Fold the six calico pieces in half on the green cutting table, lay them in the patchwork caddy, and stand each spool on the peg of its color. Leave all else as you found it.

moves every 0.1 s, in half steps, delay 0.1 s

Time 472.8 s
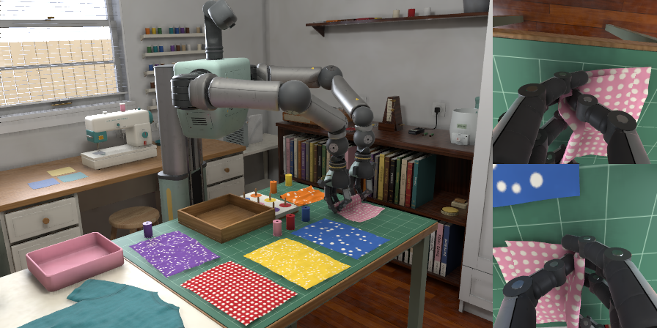C515 R576648629504600504433500574000t500494641i523495644m500512645r477504644e531541577 L601649650496600496567500426000t500499642i523504644m500482646r477504644e582539713

R494502503
R496500500
L498498500
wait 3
R500498498 L498498498
L500498498
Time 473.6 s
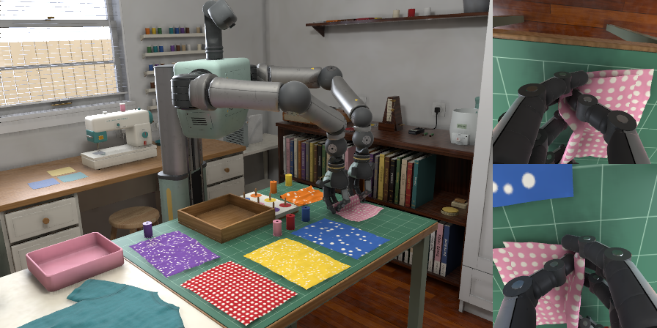C515 R576648629504600504433500574000t500494641i523495644m500512645r477504644e531541577 L600649650496600496567500426000t500499642i523504644m500482646r477504644e582539714

R498498498
hold
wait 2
R496498500t500499501i500503501m500501500r500502501 L496496500t500500499i500497501m500502500r500497501
R494498503t500490503i500515503m500507501r500511502 L494496503t500512502i500485503m500497501r500485503
R493498505t500479503i500528502m500515501r500520502 L493498505500500498500t500526503i500477503m500491501r500472503
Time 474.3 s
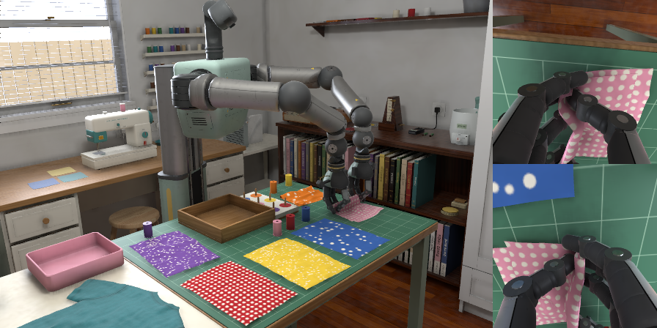C515 R576648629504600504433500574003t500492642i523499645m500513645r477506645e531541577 L600649650496600496567500426001t500501642i523501645m500482646r477500645e582539714

R493498507t500477503i500530501m500516501r500520501 L493498507t500528503i500475501m500489501r500477501
R493498507r500516500 L493496507t500523501i500482500r500479500
R493498505 L493496505i500486500
R493498505r500505500 L493498505
R493496505 L493498505t500503500i500495500
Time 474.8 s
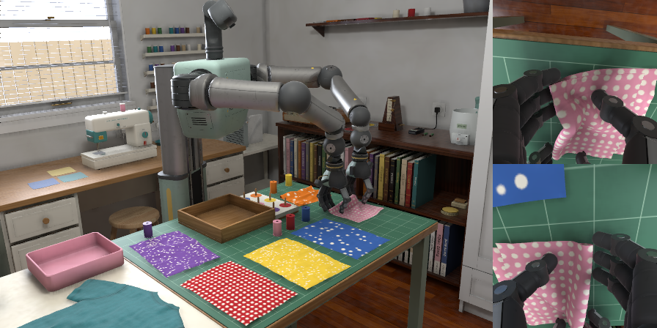C515 R574648631504600503433500574041t500470645i523529646m500529646r477528646e531541577 L599649652497600496567499426040t500530645i523473647m500471647r477472647e583539716

R493496505 L493498505
R495498505 L495498505
R495498505 L495498505
R493498505 L493496505
R493498505 L493496505
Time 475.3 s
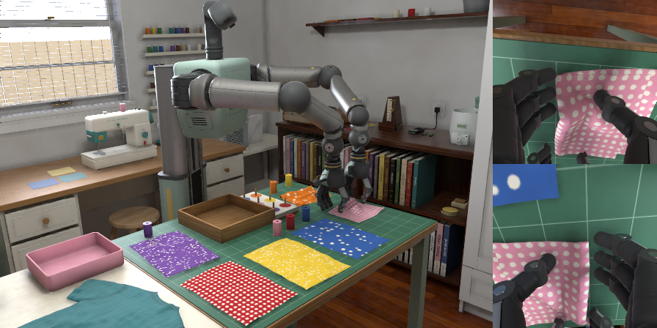C515 R573648632504600504433500574042t500469645i523529646m500529646r477529646e531541578 L598649653496600496567499426042t500531645i523471647m500471647r477471647e583539718

R493496505 L493496505
R493490505 L493492507
R493484505 L493484507502500500500
R493478505498500500500 L493478505
R492474503498500502500 L493472505502500498500
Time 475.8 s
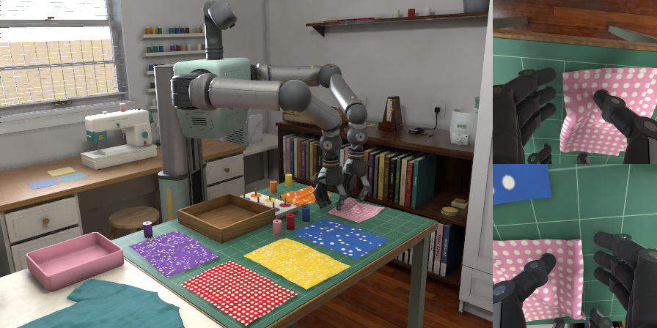C515 R572644634504600503433500574042t500469645i523529646m500529646r477529646e531540578 L596645655497600497567500426042t500531645i523471647m500471647r477471647e583537720

R494468503498500502500 L495468505
R494464501 L496464502502500498500
R496460498498500502500 L496460500
R496454498498500502500 L498454500502500498500e498468496
R496452498498500502500e501466510 L498452500504500498500e497468494
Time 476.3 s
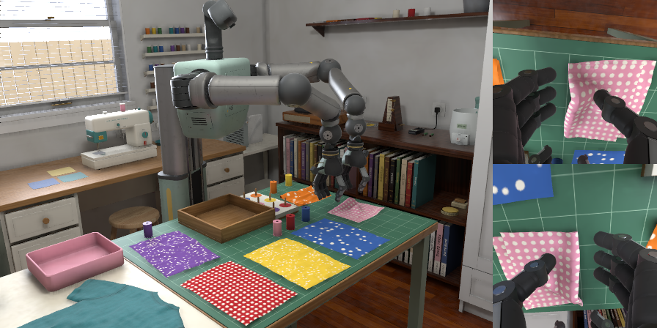C515 R571634634502600502433500574042t500469645i523529646m500529646r477529646e531534578 L596635656499600498567499426042t500531645i523471647m500471647r477471647e582530722

R496456498498500502500 L498454500504500498500e497474494
R498462498498500502500 L498462500
R498474498498500502500e501476512 L498474500
R498486500 L498486500
L498494498
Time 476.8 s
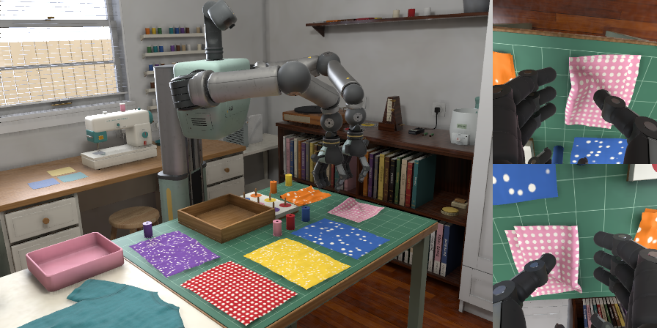C515 R571627634500600500433500574042t500469645i523529646m500529646r477529646e531526579 L596628656500600499567500426042t500531645i523471647m500471647r477471647e582526722

L498498498
hold
R498500498 L498500500
R503506494 L502506496
R509514489 L507514491
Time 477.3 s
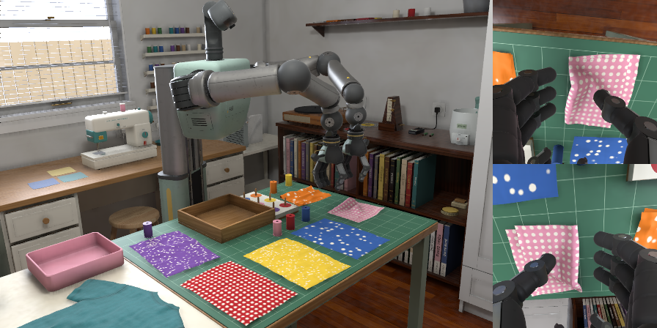C515 R571628634500600500433500574042t500469645i523529646m500529646r477529646e531526579 L597629656500600500567500426042t500531645i523471647m500471647r477471647e582526721

R516526484 L514526484502500500500
R520534480502500502500 L520534482
R523538475 L522538479502500500500
R525540475 L522540479
R522540479500500500500 L520538480500500500500
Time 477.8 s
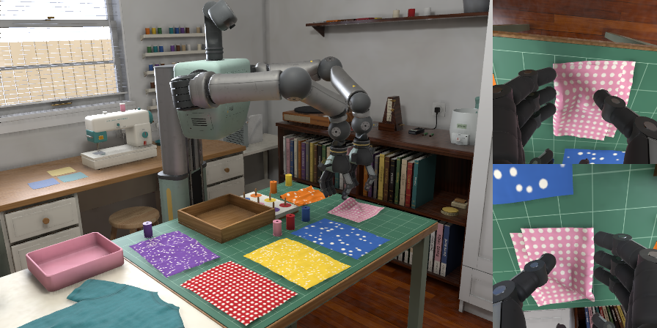C515 R578638627499600501433499574042t500469645i523529646m500529646r477529646e532532580 L603639650499600501567501426042t500531645i523471647m500471647r477471647e582532713

R518536482 L516536484
R512530486502500500500 L509530489502500500500
R507526491 L505526493
R502522496500500500500 L500522496500500500500
R498520498 L498520500
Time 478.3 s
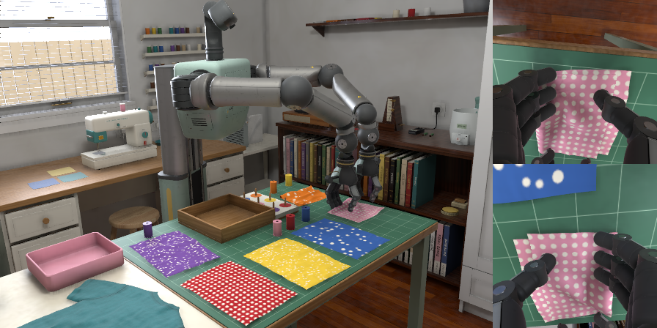C515 R581646625498600502433498574042t500469645i523529646m500529646r477529646e532538581 L605647648498600502567502426042t500531645i523471647m500471647r477471647e582538707

R496518500 L498516500
R496516500 L498514500
R498512500 L498512500
R498508500 L498508500
R498504500 L498504500
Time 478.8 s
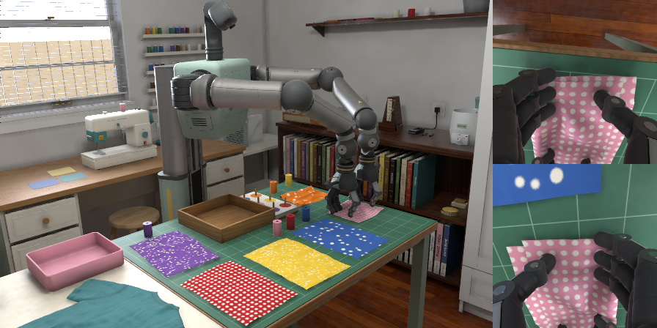C515 R581650625498600502433498574042t500469645i523529646m500529646r477529646e533541582 L605651648499600502567502426042t500531645i523471647m500471647r477471647e582540706

R498502500
hold
hold
R498502498 L498500498
R500502498 L500500498
R502502496 L502500496
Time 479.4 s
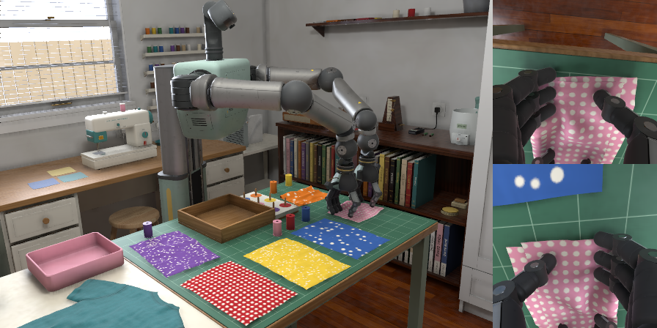C515 R581650625499600501433498574041t500470645i523529646m500529646r477529646e533541582 L606651648499600502567502426041t500530645i523471647m500471647r477471647e582541706

R503500494t500499500 L503500494
R503500492t500498500 L503498494
R505500491 L505498491
R505500491 L505498491t500501500
R505500491t500497501 L503498492
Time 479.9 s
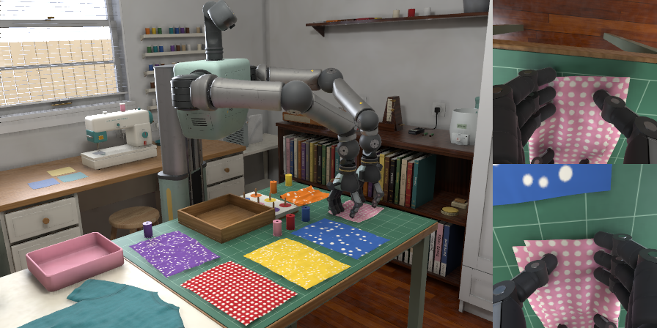C515 R583650623499600501433498574040t500471644i523529646m500529646r477529646e533541582 L607651646499600502567502426042t500530645i523471647m500471647r477471647e581541703

R503500492t500496501 L505498493
R503500490 L505500493
R505500489 L505500491
R507500489t500496501 L505498491
R505502491 L503498494
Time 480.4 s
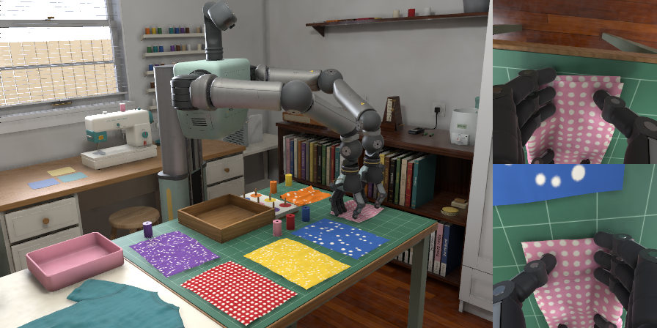C515 R585650621499600502433498574042t500470645i523529646m500529646r477529646e533541582 L609651644499600502567502426042t500530645i523471647m500471647r477471647e580542700

R503502494 L503498494
R501500494
Rt500496501 L502498496
hold
hold
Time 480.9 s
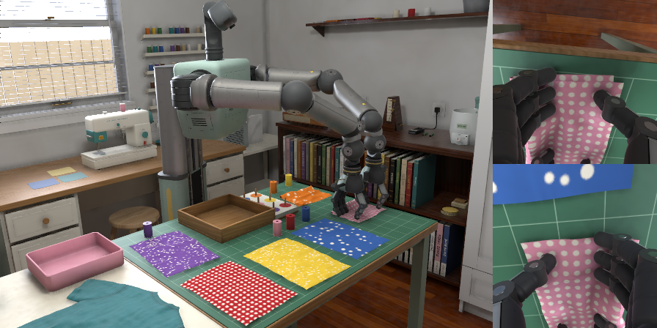C515 R586650620499600501433498574042t500469645i523529646m500529646r477529646e533541582 L610651643499600502567502426042t500530645i523471647m500471647r477471647e580542699

R498502498
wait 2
L498500500
hold
L498498500
R498500498 L498496500
R498496498 L498494500
R496492498 L498488500
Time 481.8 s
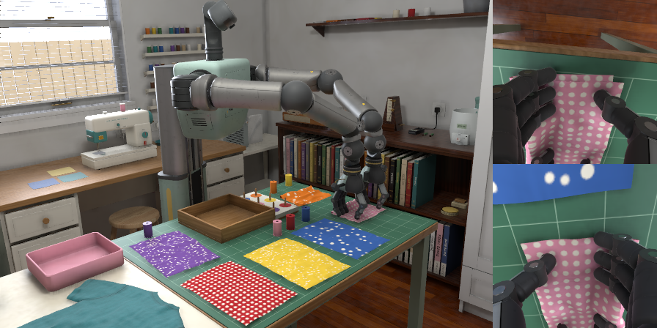C515 R586650620499600501433498574043t500468645i523529646m500529646r477529646e533541582 L610651643499600502567502426042t500531645i523471647m500471647r477471647e580542699

R496486498 L498484502
R496480498t500501499 L498480502
R496474500t500502499 L496476502
R496472500500498498500e500478498 L494472503498498498500
R496470498498496498500t500502500 L492468503498496498500
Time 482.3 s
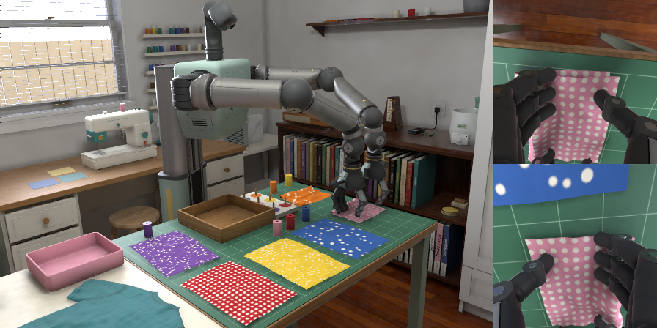C515 R586645620499600502433498574043t500468645i523529646m500529646r477529646e532537581 L610646643499600501567502426042t500531645i523471647m500471647r477471647e581538702

R496466496498494498500 L491466505500494498500e503478510
R496464496500492500500 L491464505500492500500e503474508
R496464496500490500500 L488466503500492500500
R496468496500490498500 L488468503498490500500
R496474496500492498500 L489474505500492500500
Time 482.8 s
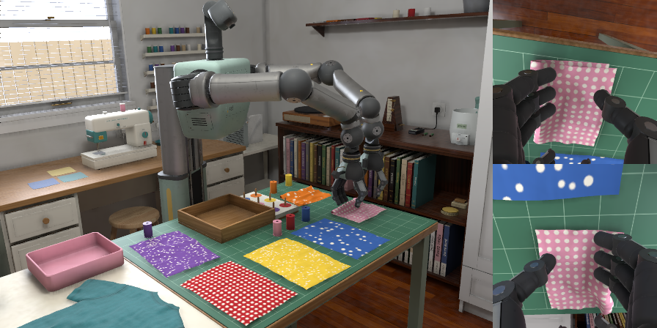C515 R585637619500600500428500569042t500469645i523529646m500529646r477529646e531530579 L608637644500600500572500430042t500531645i523471647m500471647r477471647e581532706

R496480498500496500500 L491482505500494500500
L494490501
hold
hold
R498498498 L498498500 B500500499
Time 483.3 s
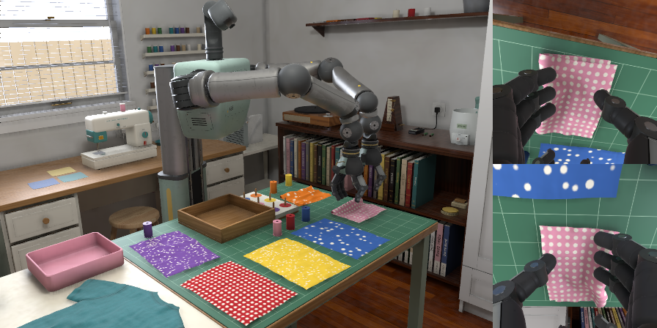C515 R585634619500600500426500567042t500470645i523529646m500529646r477529646e531529578 L607634645500600500575500433042t500531645i523471647m500471647r477471647e582531707

B500500490
B501499475
B502498458
B503497444
R498500496500498500500 B503497436
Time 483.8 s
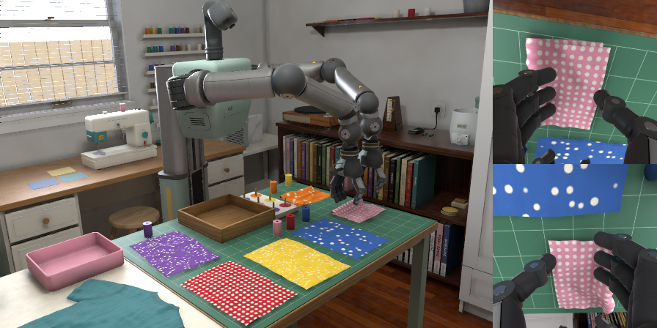C515 R578634604500600500434500575042t500470645i523529646m500529646r477529646e520529570 L604634627500600500566500425042t500531645i523471647m500471647r477471647e585531692

B503497434
B503497439
B503497448
B502498462
R498498502 B501499479
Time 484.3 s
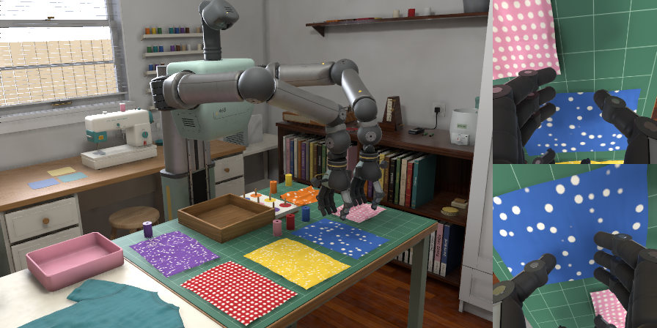C515 R562634577500600500450500587042t500470645i523529646m500529646r477529646e498529557 L591634595500600500550500413042t500531645i523471647m500471647r477471647e587531663

hold
hold
hold
hold
hold
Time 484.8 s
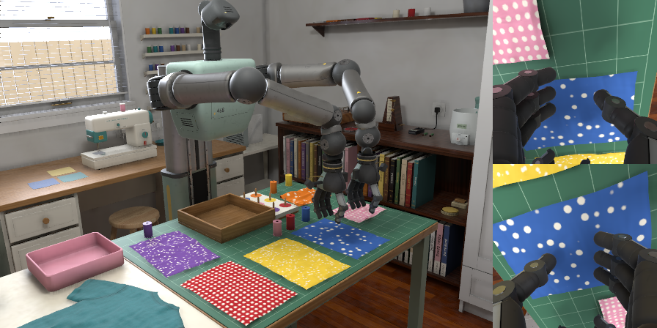C515 R561634577500600500451500587042t500470645i523529646m500529646r477529646e497529557 L591634594500600500549500413042t500531645i523471647m500471647r477471647e587531662

hold
hold
hold
Rt500498500i500502500m500502500r500503500 Lt500502500i500498500m500498500r500498500
R496498498t500494500i500506500m500506500r500506500 Lt500506500i500494500m500495500r500495500
R496498498500498500500t500491500i500509500m500509500r500509500 L496498502t500509500i500491500m500491500r500491500
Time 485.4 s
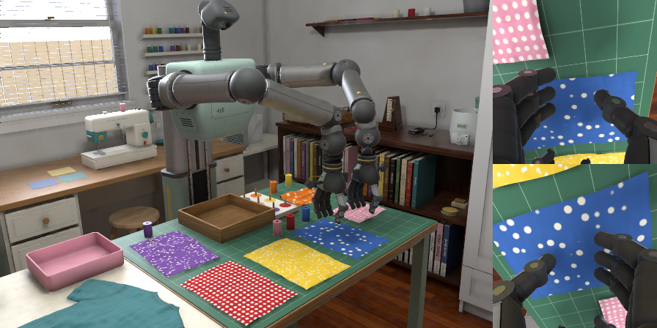C515 R561634577500600500451500587045t500468645i523531646m500531646r477531646e497529556 L591634594500600500549500413045t500532645i523469647m500469647r477469647e587531662

R494498497t500488500i500511500m500511500r500511500 L494498503500498500500t500511500i500489500m500489500r500489500
R494500497500496500500t500488500i500511500m500512500r500512500 L494498503500496500500t500512500i500489500m500488500r500488500
R493500495500496500500t500487500i500512500m500512500r500512500 L492500503500496500500t500512500i500488500m500488500r500488500
R493500495500496500500t500487500i500512500m500512500r500512500 L492502501500496500500t500513500i500488500m500488500r500488500
R491502495500494500500t500490500i500509500m500509500r500509500 L490502501500496498500t500510500i500490500m500491500r500491500
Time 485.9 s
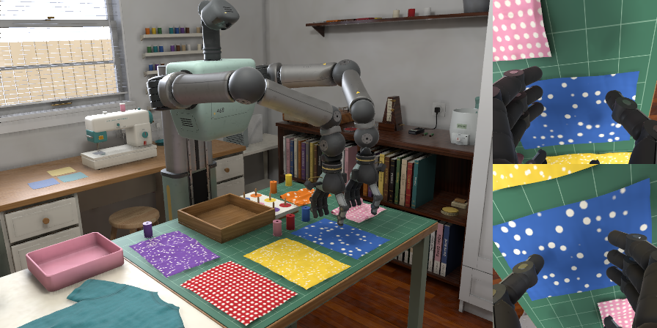C515 R560634575500600500448500585078t500452645i523548647m500548647r477548647e497528556 L590635594500600500551500414078t500548645i523453647m500452647r477453647e587531662

R491504495500494498500 L488502501500494498500t500507500
R491504495500494498500 L488502501500494500500
R489504495500494500500 L486504502500494500500
R491504495500492500500 L486506502500494500500
R491506493500492500500 L486506502500492500500
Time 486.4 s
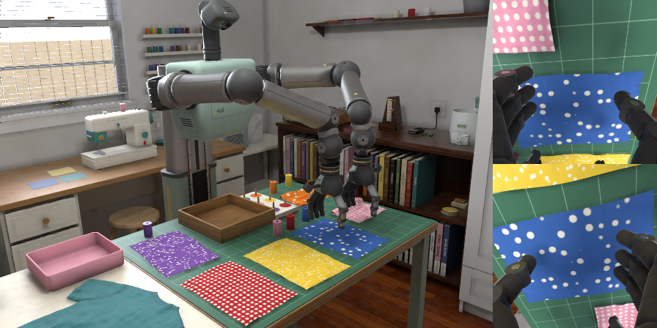C515 R558636574500600500442500581089t500446645i523552647m500553647r477553646e495528554 L587636595500600500557500418089t500554645i523447647m500447647r477448647e587533662

R491506493500492500500 L486506500500492500500
R489506493500494500500 L484506500500494500500
R489508493500492500500 L482506500500492500500
R489518491500490500500 L482508500500492500500
R491526491500490502500 L484514500500492500500
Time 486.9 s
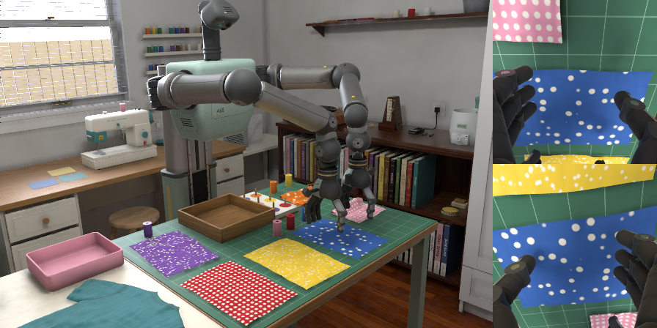C515 R556639572500600500436500577089t500446645i523552647m500553647r477553646e494530553 L583638594500600500562500421089t500554645i523447647m500447647r477448647e587535661

R491532493502492502500 L482528500500490502500
R494534497502494500500 L480540500502490502500
R496528498 L486536500502494502500
R496522500 L492528501
R496518500 L498520502
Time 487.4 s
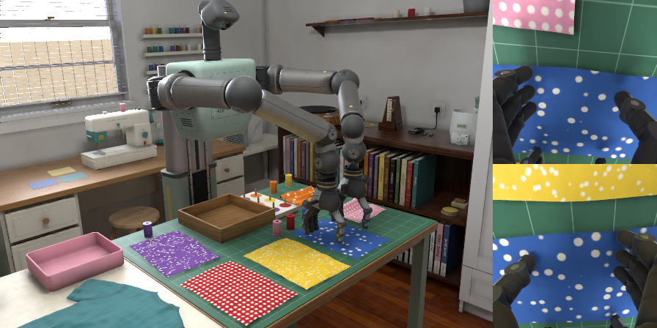C515 R555647570499600501433499574089t500446645i523552647m500553647r477553646e495535553 L580647594499600501567502426089t500554645i523447647m500447647r477448647e586541659

R498514502 L498518502
R498512502 L500514500
R498512500 L498512500
R498508500 L498510500
R498502500
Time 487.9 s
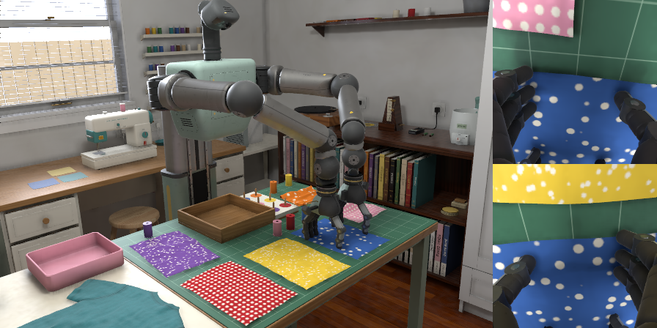C515 R555650570500600501433499574089t500446645i523552647m500553647r477553646e495537553 L580651594499600501567502426090t500554645i523447647m500447647r477447647e585543658

Rt500499500 L498504502
R498502500
Li500501500
hold
Rt500499500 Lm500500499
hold
Rt500502500i500498500m500498500r500498500 Lt500498500m500501500r500501500
Rt500505500i500495500m500495500r500495500 Lt500495500i500505500m500504500r500504500
Lm500506501
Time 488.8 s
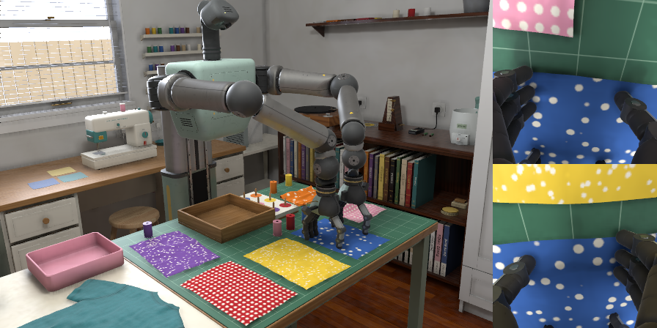C515 R555650570500600501433499574088t500446645i523550647m500552646r477551646e495537553 L580651594499600501567502426087t500554645i523447647m500449646r477448647e585543658

Ri500495500m500495500r500494500
Rt500505500i500495500m500495500r500494500 Li500505500m500506500r500505500
Ri500495500m500495500r500494500 Lt500496500i500505500m500505500r500505500
Rt500505500i500495500m500494500r500494500 Lt500501500i500505500m500505500r500505500
Rt500505500i500495500r500494500 Li500505500m500506500r500505500
Rt500506500i500495500m500494500 Li500505500r500505500
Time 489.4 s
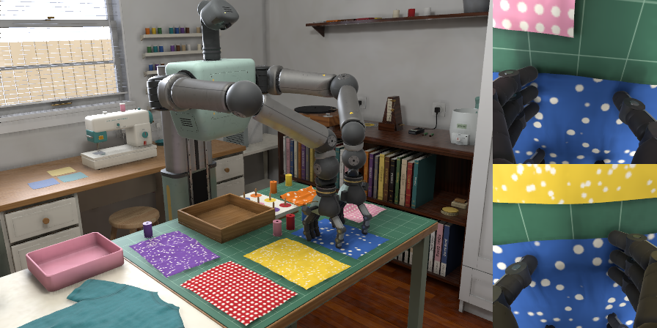C515 R555650570500600501433499574079t500449644i523543647m500546646r477545646e495537553 L580651594499600501567502425084t500553645i523453646m500452646r477452646e585544658

Ri500495500m500495500r500494500 L500502500500498498500i500505500r500505500
Rt500506500i500495500m500495500 L500502500i500505500m500506500r500505500
Rt500506500i500495500m500495500r500495500 Li500505500r500505500
Ri500495500m500495500r500495500 Li500505500m500506500
Rt500506500i500495500m500495500r500495500 Li500505500r500505500
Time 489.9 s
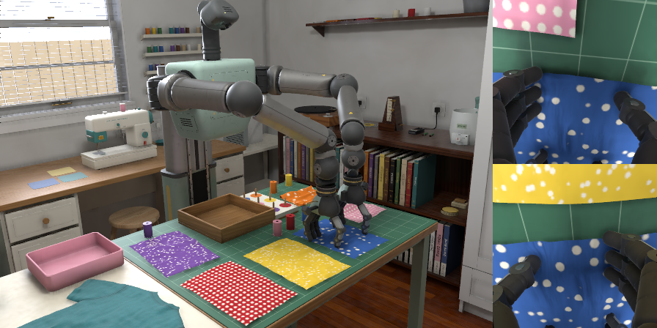C515 R555650570500600501433499574070t500453644i523537647m500541646r477540646e495537553 L580651594499600502567502426080t500554645i523458646m500456646r477454646e585544658

Rt500506500i500495500m500495500r500495500 Li500505500m500505500r500505500
Ri500495500m500495500r500495500 Li500505500m500505500r500505500
Rt500506500i500495500m500495500r500495500 Li500505500m500505500r500505500
Rt500506501i500495500m500495500r500495500 Li500505500m500505500r500505500
Ri500495500m500495500r500495500 Li500505500m500505500r500505500
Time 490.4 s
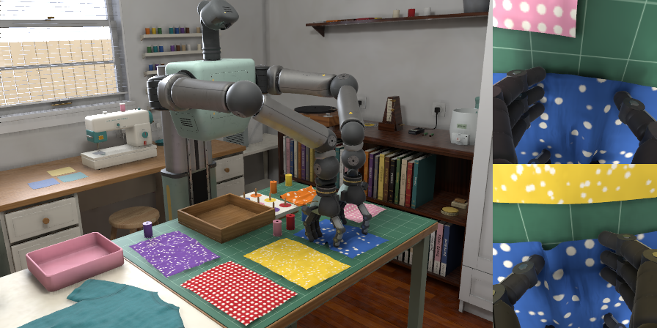C515 R555650570500600501433499574059t500457645i523532647m500534646r477535646e495537553 L580651594499600502567502426077t500554645i523461646m500459646r477458646e585544658

Rt500505500i500495500m500495500r500495500 Li500505500m500505500r500505500
Rt500505500i500495500m500495500r500495500 Lm500505500r500505500
Rt500505500i500495500m500495500r500495500 Li500505500m500505500r500505500
Rt500505500i500495500m500495500 Lr500505500
Rt500505500i500495500m500495500r500495500 Li500505500m500505500r500505500
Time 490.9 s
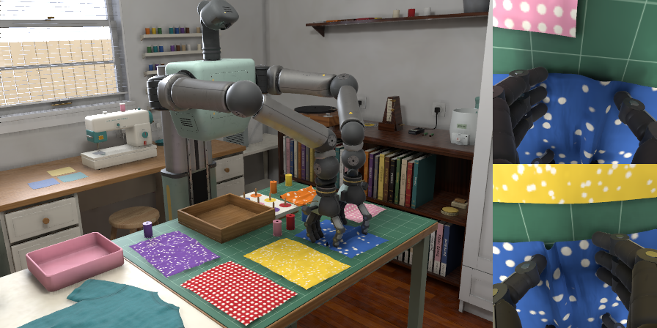C515 R555650570500600501433499574052t500459645i523525647m500528646r477531647e495537553 L580651594499600502567502426074t500554645i523463647m500462646r477462646e585544658

Rt500505500i500495500m500495500r500495500 Lr500505500
Ri500495500m500495500r500495500 Li500505500m500505500
Rt500505500i500495500m500495500r500495500 Li500505500r500505500
Rt500505500i500495500m500495500r500495500 Li500505500m500505500
R498504500500500502500t500505500i500495500m500495500r500495500 Li500505500r500505500
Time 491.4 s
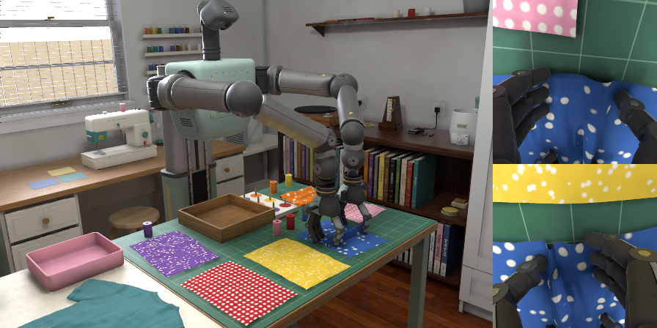C515 R555650570500600501433499574044t500461645i523518647m500523647r477527647e495537553 L580651594499600502567502426072t500554645i523466647m500464646r477464647e585544658

Rt500505500i500495500m500495500r500495500 Li500505500m500505500r500505500
Rt500505500i500495500m500495500r500494500 Li500505500r500505500
Rt500505500i500494500m500495500 Li500505500m500505500r500505500
Rt500505500i500494500m500495500r500499500 Li500505500m500505500r500505500
Rt500505500i500494500m500495500 Li500505500m500505500r500505500
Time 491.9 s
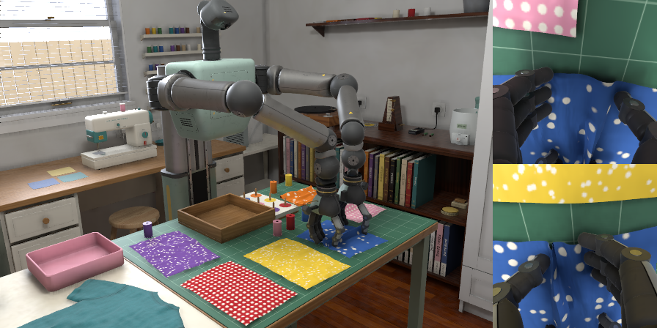C515 R555650570500600501433499574035t500463645i523510647m500515647r477527647e495537553 L579651594499600502567502426069t500554645i523468647m500467647r477467647e585544658

Rt500505500i500494500m500495500 Li500506500m500505500r500505500
Rt500505500i500494500m500495500 Lm500505500r500505500
Rt500506500i500494500m500495500 Lm500505500r500505500
Rt500501500i500494500m500494500 Lm500505500r500505500
Rm500494500 Lm500505500r500506500
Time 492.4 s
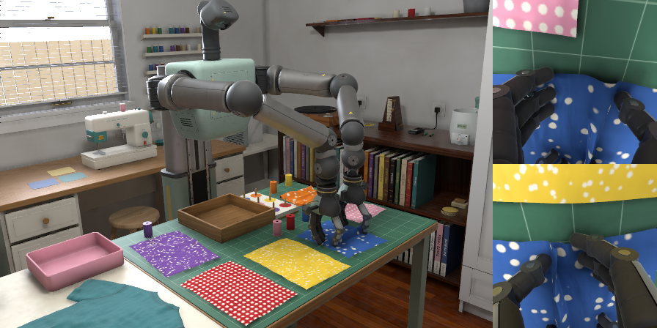C515 R556650570500600501433499574027t500464646i523503647m500509647r477528647e495537553 L579651594499600502567502426064t500554645i523469647m500473647r477469647e585543658

Rm500494499 Li500506499m500505500
Rm500494499 Li500506499m500505500r500501499
Rm500494499 Li500506500m500505500
Rt500502499i500499499m500500499r500498499 Li500505500m500505500
Rt500506499i500497498m500500499r500496499 Li500505500m500501500
